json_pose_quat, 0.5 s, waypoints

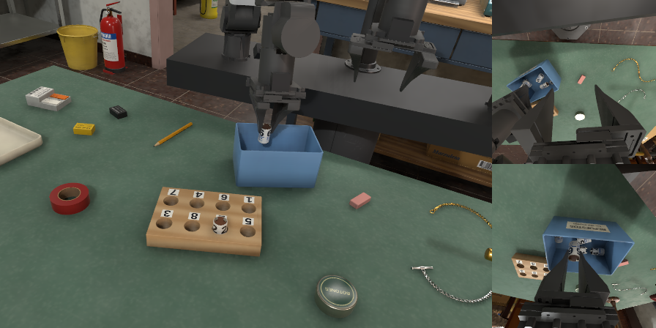R 317 -156 831, 21 9 -98, -38 93 0, 20. L 266 19 943, 6 0 -100, 1 100 0, 75. Camera 935 -43 1176, -80 -18 -57, -29 95 10
{"right": {"position": [0.317, -0.156, 0.831], "rotation": [0.110, -0.191, 0.975, 0.022], "gripper": 0.020}, "left": {"position": [0.266, 0.019, 0.943], "rotation": [0.029, 0.004, 1.000, -0.001], "gripper": 0.075}}

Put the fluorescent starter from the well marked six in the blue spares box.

{"right": {"position": [0.318, -0.158, 0.781], "rotation": [0.112, -0.191, 0.975, 0.023], "gripper": 0.015}}
